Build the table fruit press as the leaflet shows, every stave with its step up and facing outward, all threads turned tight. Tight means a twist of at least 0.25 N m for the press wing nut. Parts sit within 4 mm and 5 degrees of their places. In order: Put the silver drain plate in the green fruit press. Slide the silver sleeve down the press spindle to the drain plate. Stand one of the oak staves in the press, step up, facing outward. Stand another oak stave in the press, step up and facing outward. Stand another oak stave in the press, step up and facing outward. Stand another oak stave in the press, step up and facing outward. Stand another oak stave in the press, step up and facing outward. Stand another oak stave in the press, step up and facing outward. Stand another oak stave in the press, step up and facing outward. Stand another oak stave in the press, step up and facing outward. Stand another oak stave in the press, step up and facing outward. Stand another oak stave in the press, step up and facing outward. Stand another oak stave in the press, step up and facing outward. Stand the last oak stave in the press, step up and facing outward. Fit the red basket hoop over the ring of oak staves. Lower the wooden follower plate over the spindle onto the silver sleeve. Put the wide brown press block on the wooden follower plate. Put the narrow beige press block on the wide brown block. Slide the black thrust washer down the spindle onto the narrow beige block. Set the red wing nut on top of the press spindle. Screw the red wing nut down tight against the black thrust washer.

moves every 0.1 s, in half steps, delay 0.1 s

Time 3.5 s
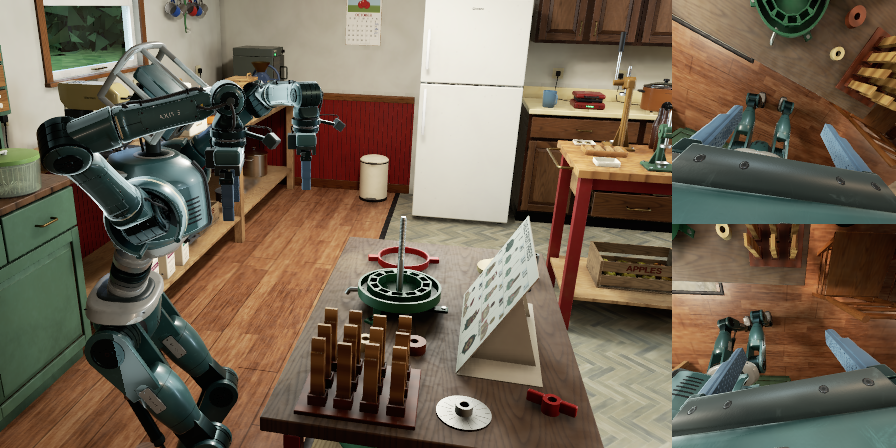C520 R453598538501600501507501400110e382563519 L485608623500600501507501400110e448565687

hold
R500494500 L500494500
R500480500e500482500 L500480500e500482500
R500468500e500464500 L500466500e500464500
R500464500e499460498 L500464500e501458502
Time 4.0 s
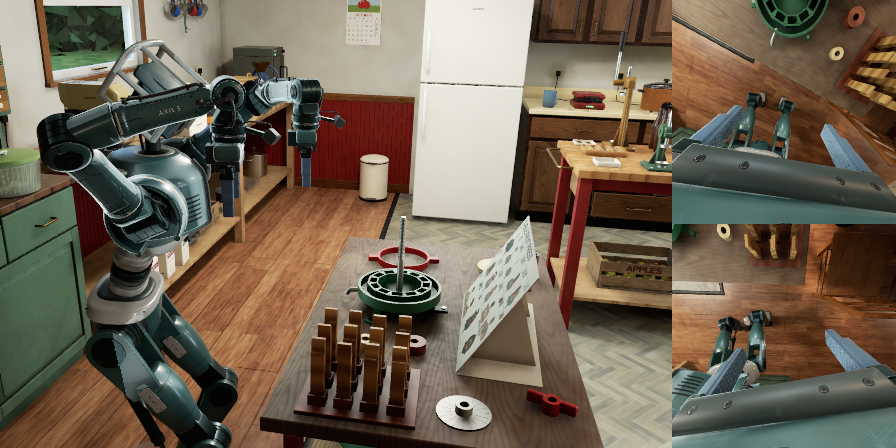C520 R453595538501600501507501400110e382561519 L485604623500600501507501400110e448564687

R500472500e500470498 L500474500e501470502
L500488500
R500498500
hold
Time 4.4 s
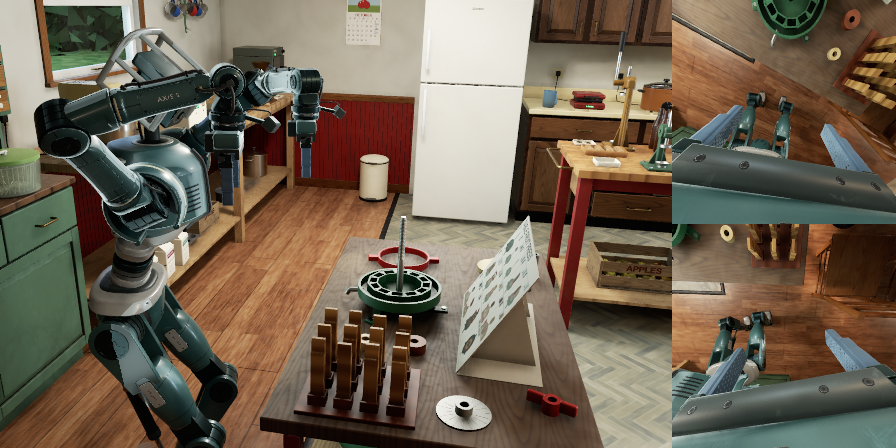C520 R453591538500600501507501400110e382555519 L485600623500600501507501400110e448557687

hold
hold
hold
B503503499
B509508497
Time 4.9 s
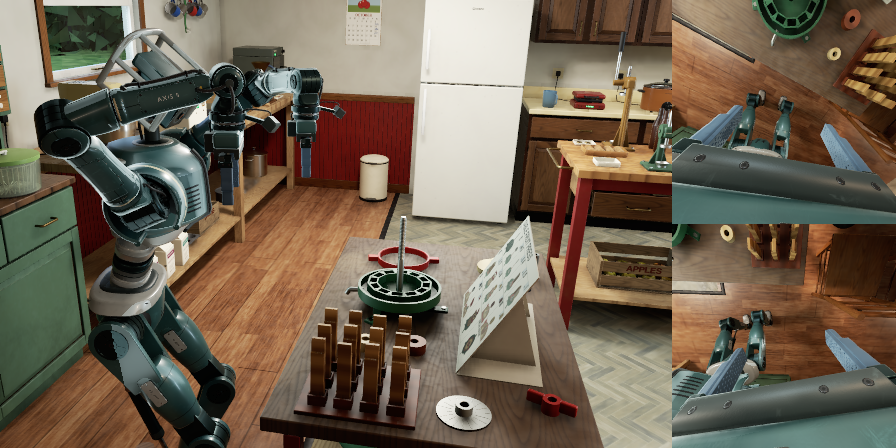C520 R453591538501600501507501400110e382555519 L485600623500600501507501400110e448557687

B515514495
B521519493
B527524491
B531527490
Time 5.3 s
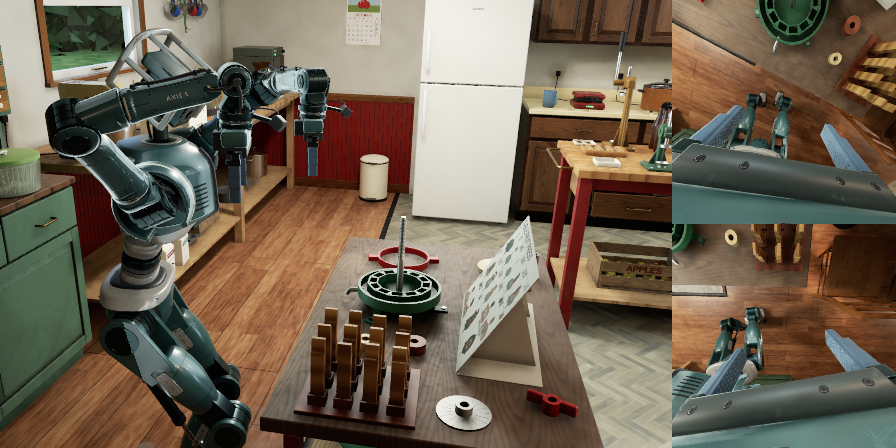C520 R457591543501600501505501400110e386555525 L490600627500600501505501400110e455557692

B535531489
B537533488
B539535487
B539535487
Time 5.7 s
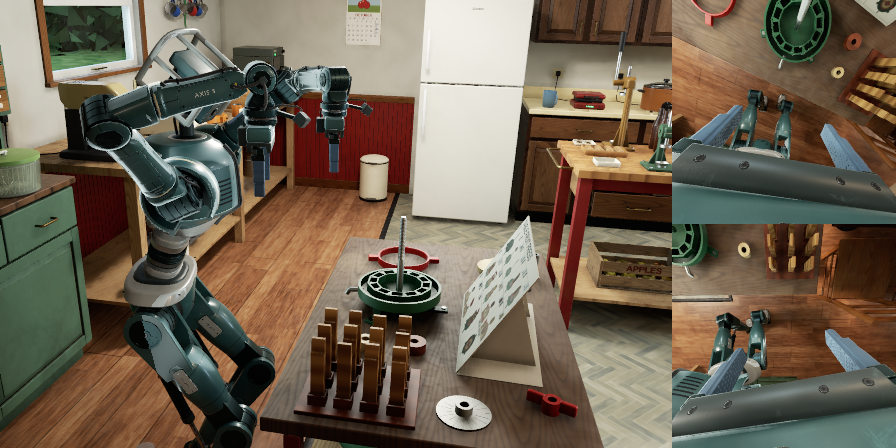C520 R468591554501600501502501400110e396555539 L505600638500600501502501400110e471557703

B539535487
B538533487
B535531488
B532528490
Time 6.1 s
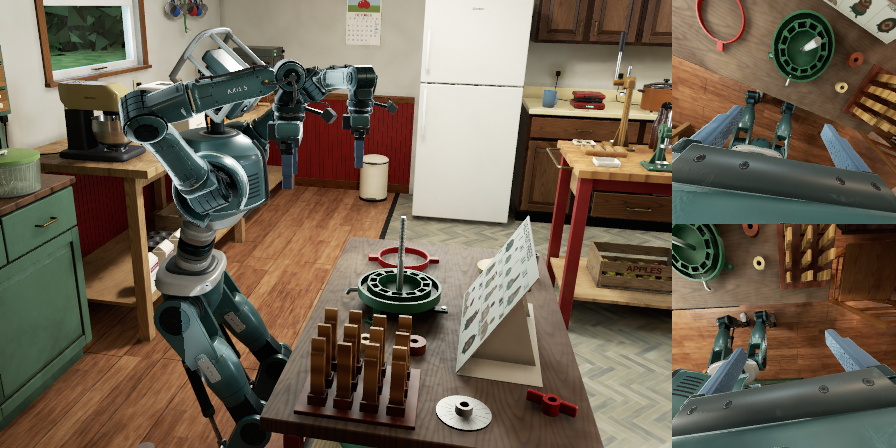C520 R482590567501600501498501400110e409555554 L521600649500600500498500400110e490557716

B527525491
B522520493
B516515494
B511509496
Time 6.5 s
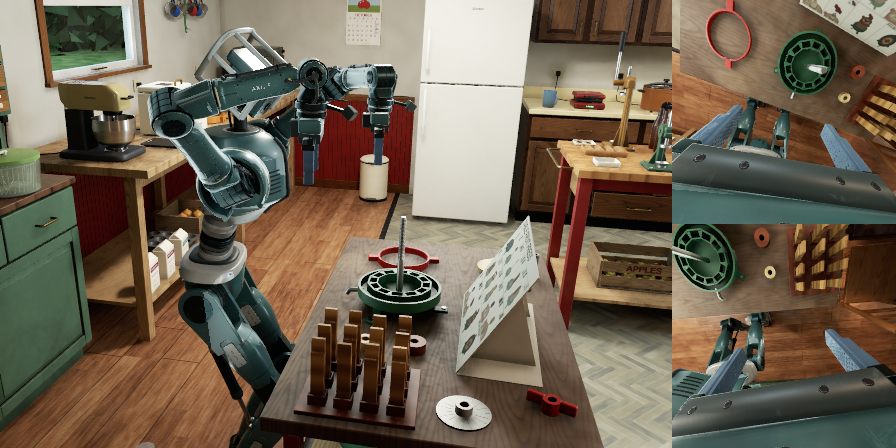C520 R492590576500600500495500400110e419555565 L534600657500600500495500400110e504557724

hold
hold
hold
hold
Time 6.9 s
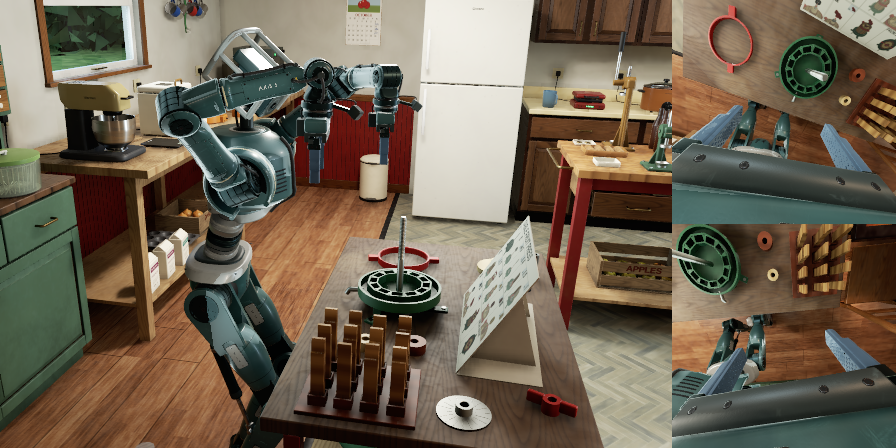C520 R494591577500600500495501400110e421555568 L536600658500600500494500400110e507557726

hold
hold
L500500498
L507500498497500497500
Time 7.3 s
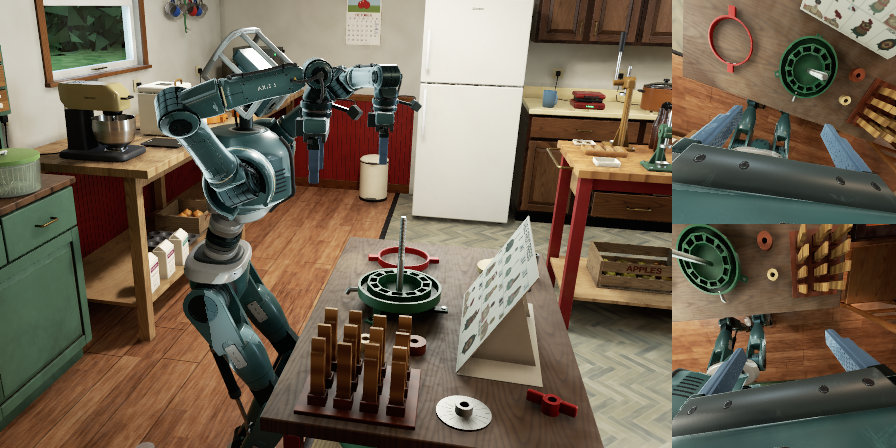C520 R494591577501600501495501400110e421555568 L536600658500600501494501400110e507557726

L516500496496500493500
L522498493493500488500
L530498489489500485500
L538496487486500480500
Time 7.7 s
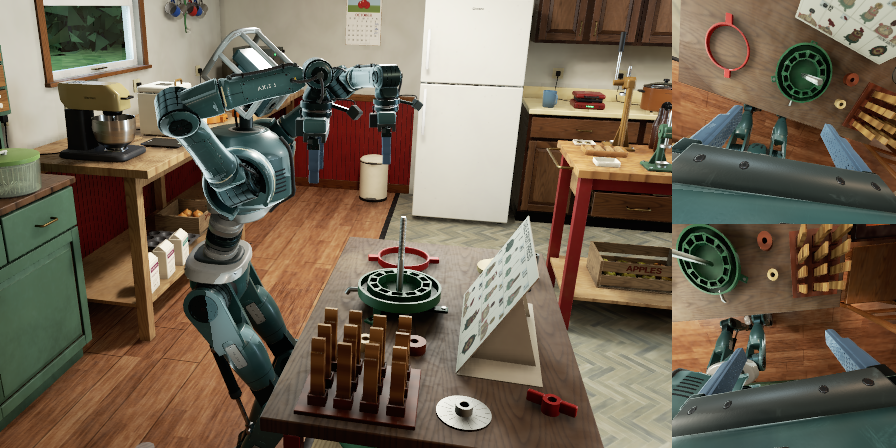C520 R494591577501600501495501400110e421555568 L539600657505600497494497400110e507557727

L545492485485500478500
L551486484482502473500
L558480482479504468500
L563474481478506466500
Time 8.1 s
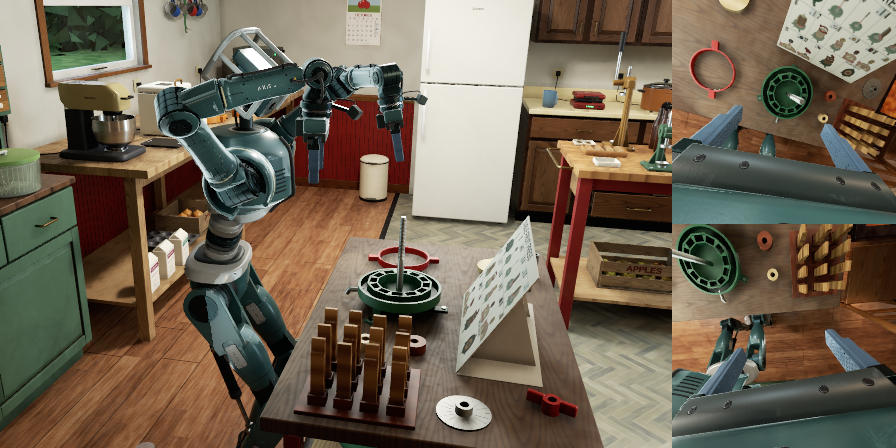C520 R494591577501600501495501400110e421555568 L549598654522597486492487401110e508557730

L566466477477508461500
L566456475476510457500
L564444475474512454500e496496526
L558434475475516452500e495496528
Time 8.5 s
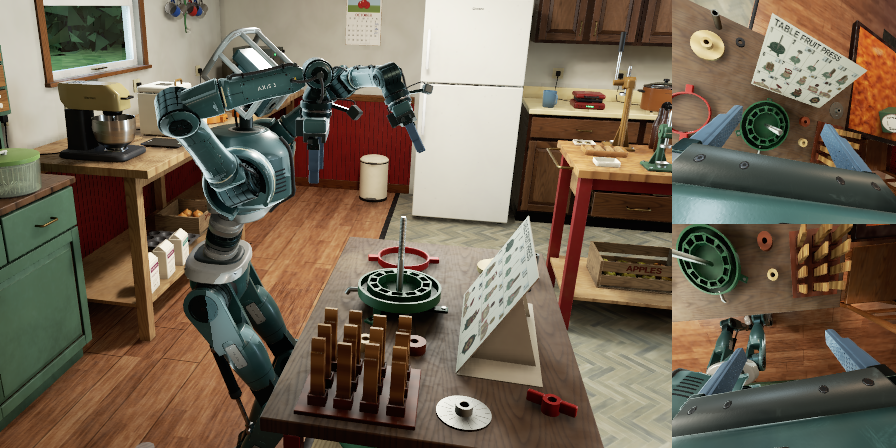C520 R494591577501600501495501400110e421555568 L563591649547582468481474405110e508558735

L550424475476520449500e497498530
L539416477474524446500e496500532
L526412478475528444500e497502536
L513414481474528446500e501508537
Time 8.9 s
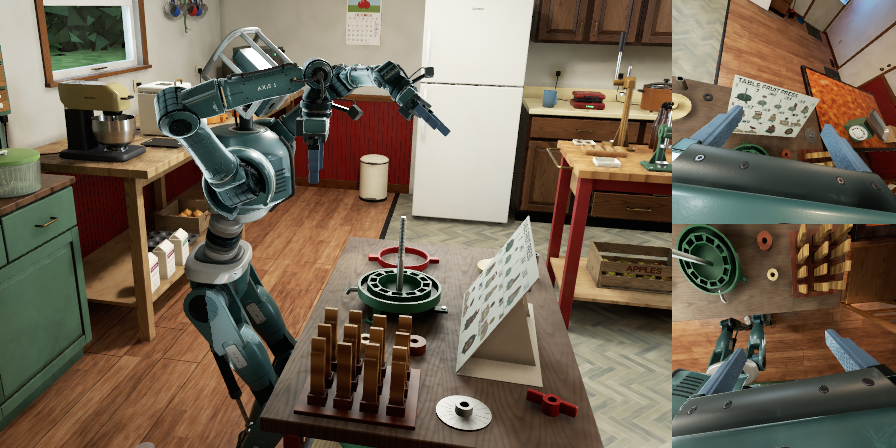C520 R494591577501600501495501400110e421555568 L574575643566552446456469416110e507557741

L501430488470528453500e506516541
L491450496470530464500e509524546
L476458504473532466500e504524549
L459450514478536464500e495514552
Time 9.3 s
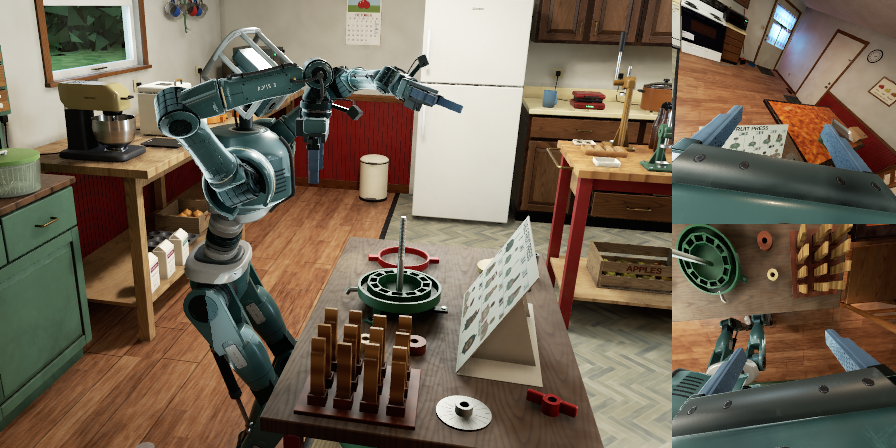C520 R494591577501600501495501400110e421555568 L575559640564515425429473435110e508560750

L440448524487540460500e484506554
L425460529498542460500e478502554
L414484532507544463500e474502553
L410510537517544467500e473504551
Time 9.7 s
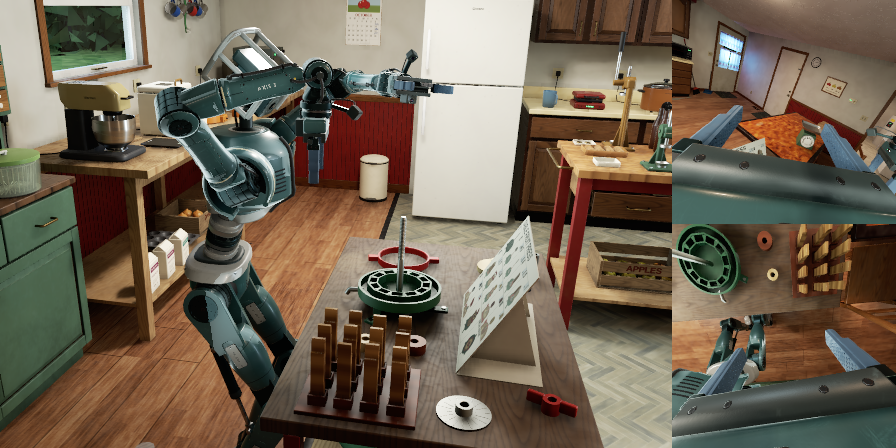C520 R494591577501600501495501400110e421555568 L562550645540492409408491461110e505562761

L411538544526544471500e473506551
L415562551534542478500e471506548
L423582561544538482500e470508546
L434598572549532486500e470510544
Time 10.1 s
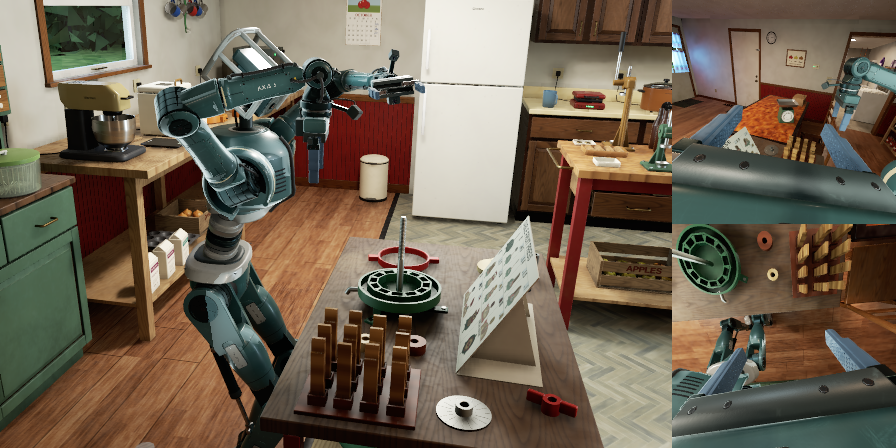C520 R494590577501600501495501400110e421555568 L543557655507504400401515493110e499564773

L446606583554526489500e471512542
L458610593557520494500e472512538
L470612602561514497500e472514536
L481604609561506497500e473514532
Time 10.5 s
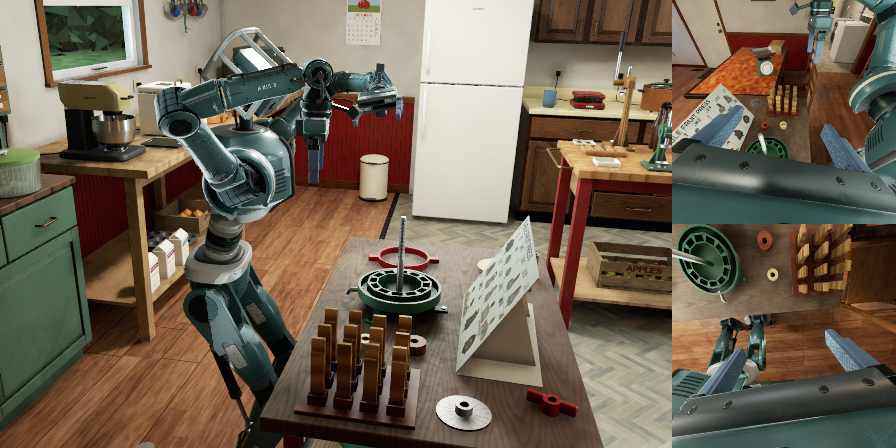C520 R494591577501600501495501400110e421555568 L531579673490542410404520520110e493567782

L488596614561500497500e474514531
L493588618558496498500e474514529
L499576617556492498500e477514525
L502564614554490499500e480514522
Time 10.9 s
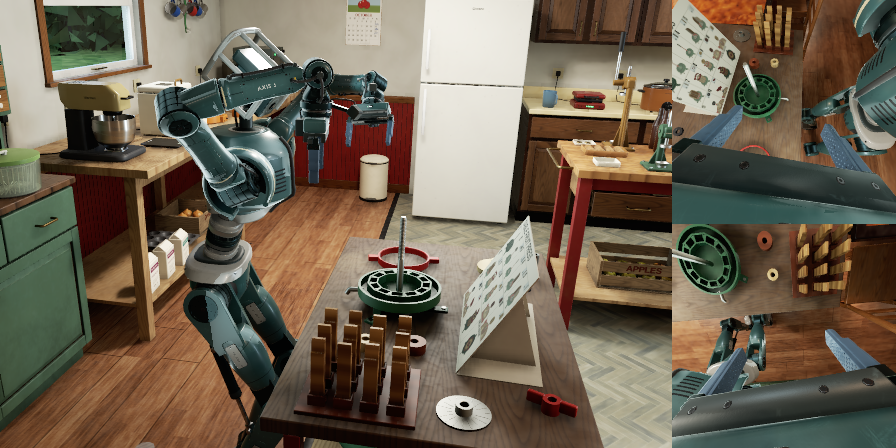C520 R494590577501600501495501400110e421555568 L527601697489577437405510529110e487570790

L501552610550486498500e481514520
L503542602546484497500e481514518
L503534594542486498500e486512515
L502524583535486499500e486510513
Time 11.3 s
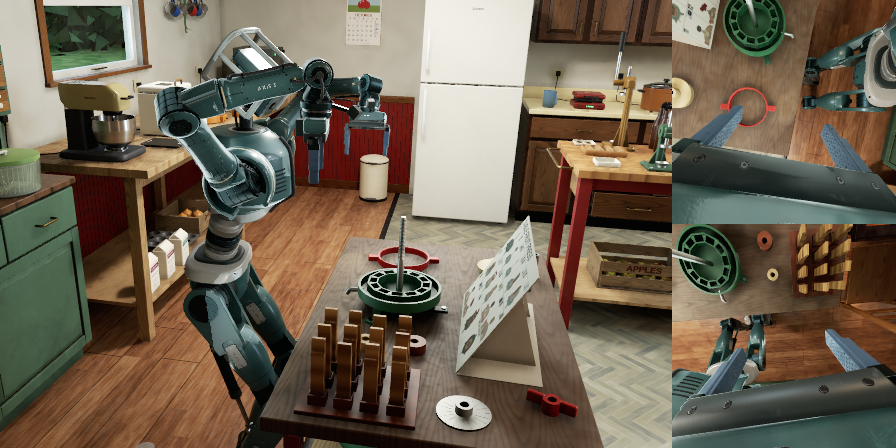C520 R494591577501600501495501400110e421555568 L528613722495595468402502521110e482574795

L500518572532486498500e487510511
L501512560526488496500
L500508548521488499500
L499506537516490500500
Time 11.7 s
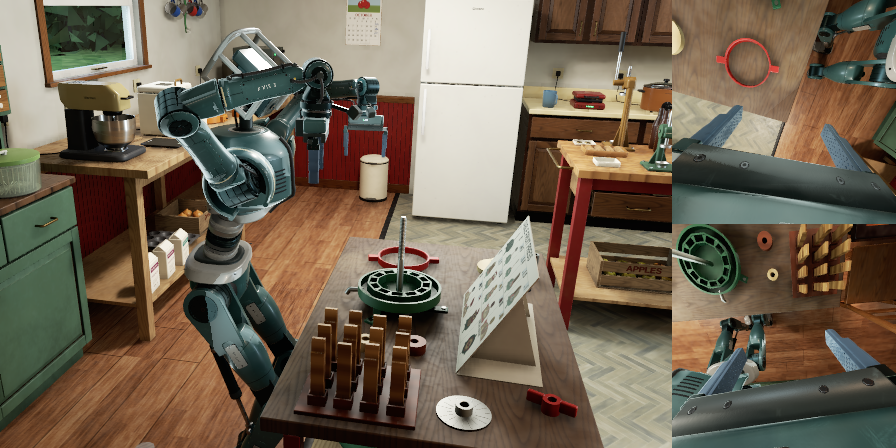C520 R494591577501600501495501400110e421555568 L528617738499600491401500511110e479577798

L500504525511494499500
L501502513
L499500504502500500500
hold
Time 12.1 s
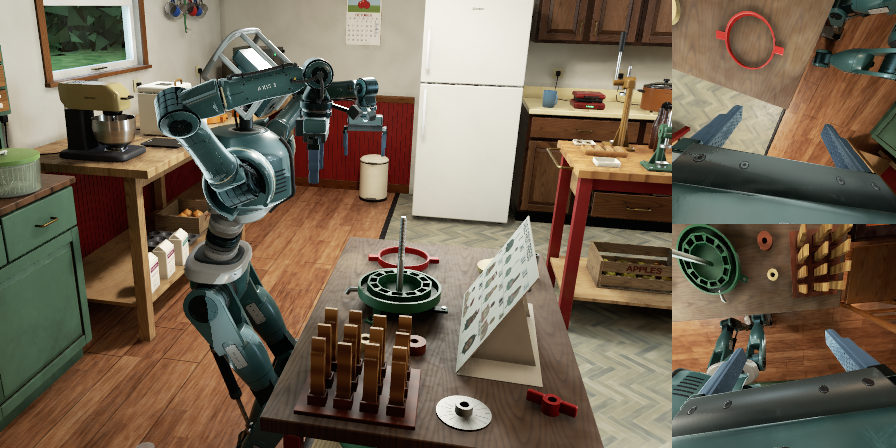C520 R494590577501600501495501400110e421555568 L528618744500600499400500506110e478577799

L500500500
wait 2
R502500499
R506500493499502498500
R510502486498504493500
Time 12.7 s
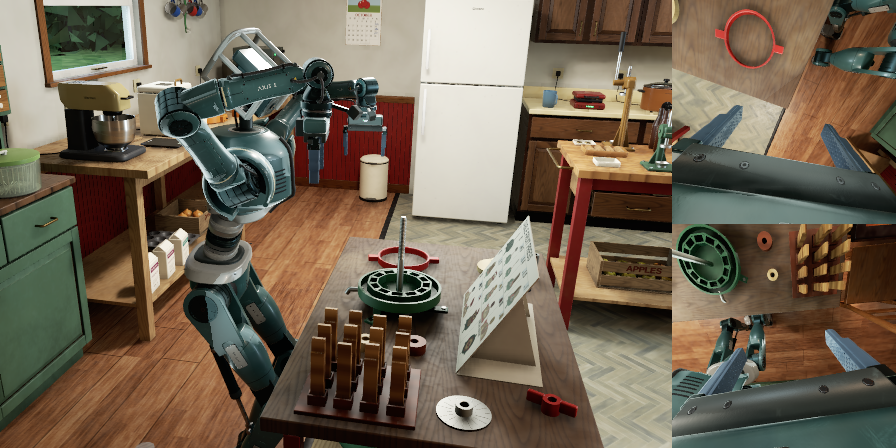C520 R494590577501600500494500400110e421555568 L528618744500600500400500506110e478577798

R514504479497504489500
R519504472495506486500
R526504463494508484500
R530502456492508482500
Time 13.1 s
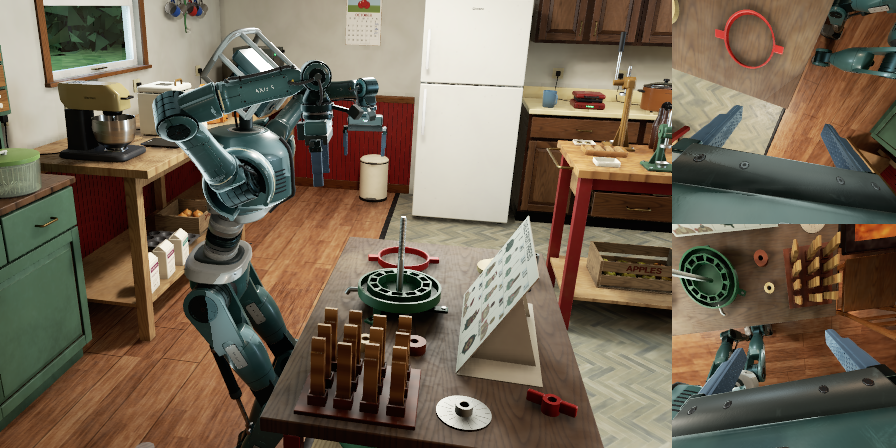C520 R498591572509600497490498400110e420557566 L528618744500600500400500506110e478577798

R534502449491510479500e497524479
R539502444490510475500e498528475
R543502437490510473500e496530476
R545500429489512470500e498530477
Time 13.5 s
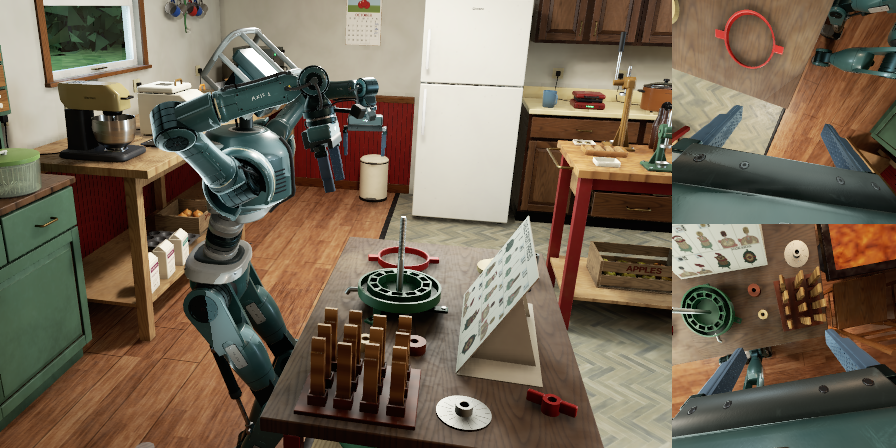C520 R506592560526596490483494402110e420562562 L528618744500600500400500506110e478577798

R548498423485514467500e498534475
R549496420484512467500e500538475
R550492416482512467500e502540476
R551488414480512464500e504542474
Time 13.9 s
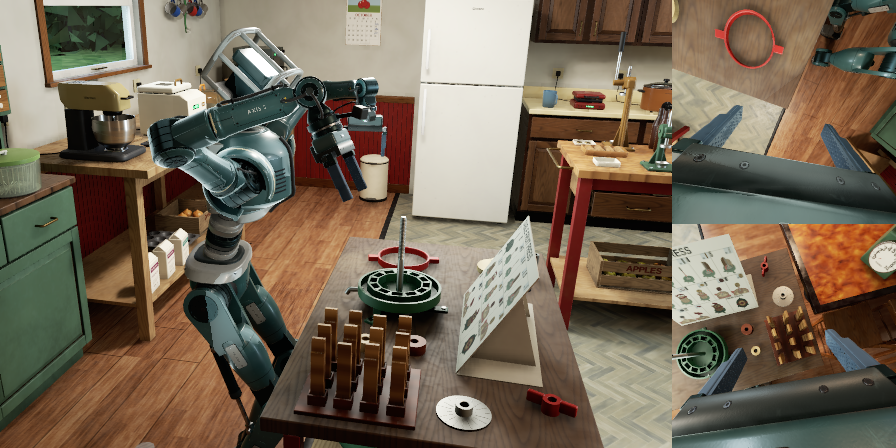C520 R516591543546586477471490405110e420569557 L528618744500600500400500506110e478577799

R553486414478510464500e507546473
R554484415476508463500e511548474
R556482417474506463500e513550474
R556478423472504462500e517550475
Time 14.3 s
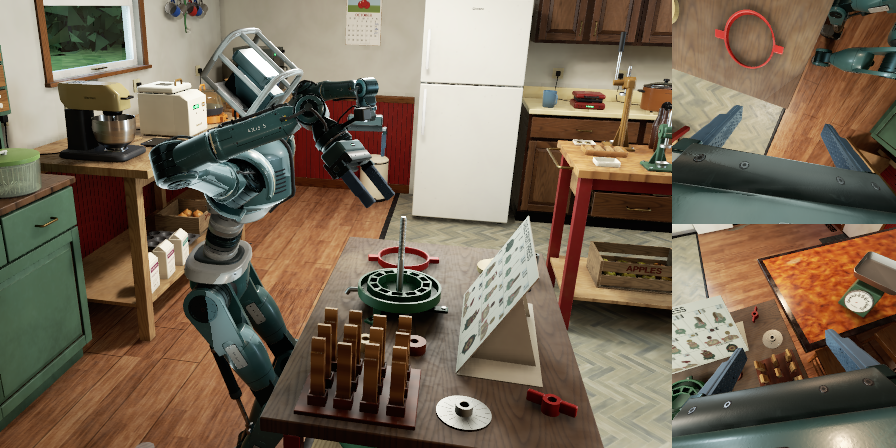C520 R528588525565565461461484409110e421579551 L528618744500600500400500506110e478577798

R557474430468502463500e520552476
R557470438464498464500e524552479
R556466450458494469500e525552482
R553460460449490475500e529548485
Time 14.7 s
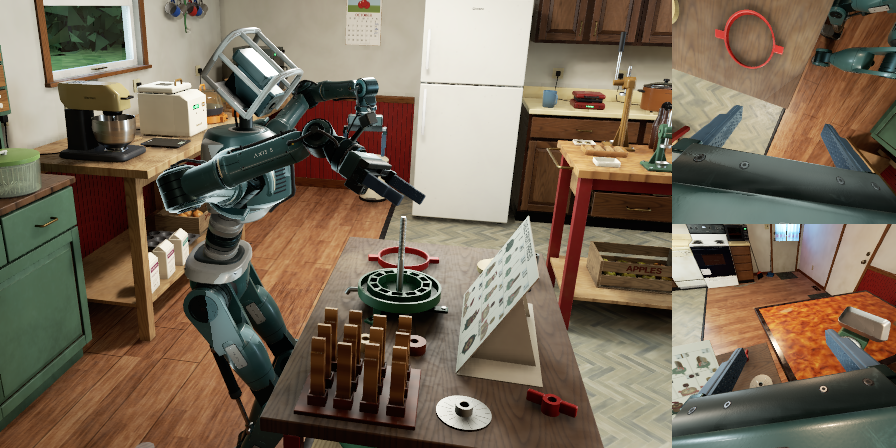C520 R540582510579534449456474414110e426590546 L528618744500600500400500506110e478577798

R554456472439486479500e530544487
R553456485429484486500e532542489
R553458503421484493500e535538490
R554464522414484497500e535534492
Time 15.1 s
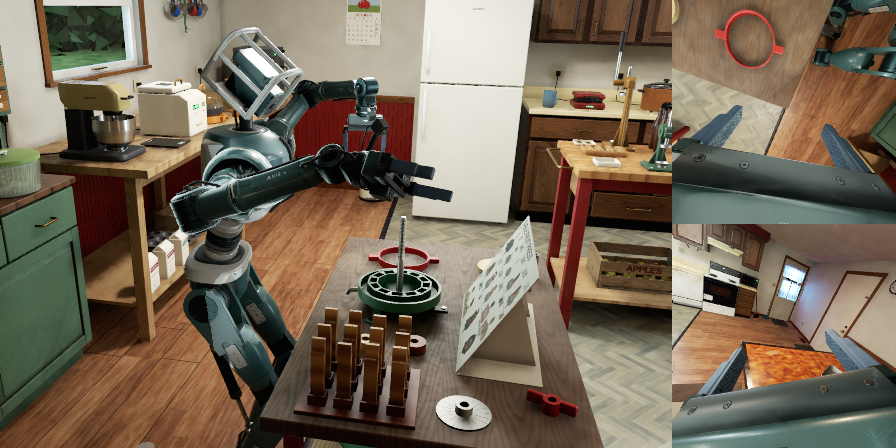C520 R552573505587498451459441430110e433600543 L528618744500600500400500506110e478577798

R560470542411482500500e538530495
R564482564408480504500
R568494583406480505500
R568508600403478507500
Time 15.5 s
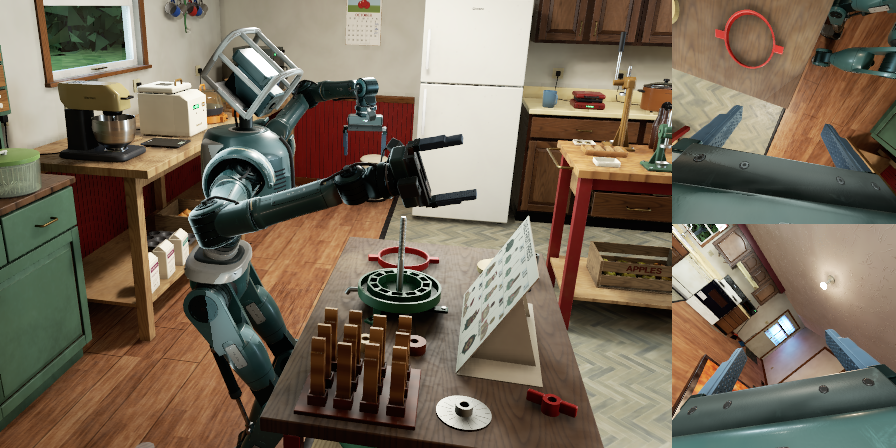C520 R565568516593472475467408479110e442607542 L528618744500600500400500506110e478577798

R567520612401476508500
R563536619400476512500
R559556620400476514500
R555576617398472513500
